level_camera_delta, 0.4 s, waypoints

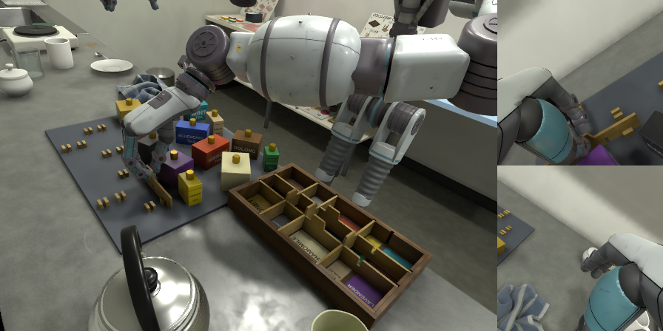R -342 177 1085, 0 100 0, -76 0 -64, 119, tips 21 -14 152, 30 130 154, 6 130 155. L -163 379 520, -7 100 -6, 76 9 65, 1, tips 21 -47 153, 33 -68 154, 9 -68 154. Base. Camera 1339, 6 56 82, 99 -10 0

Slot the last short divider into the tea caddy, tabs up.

R500500500t500500500 L501462499500500500499t501492497i499503499m500503498 B500500500
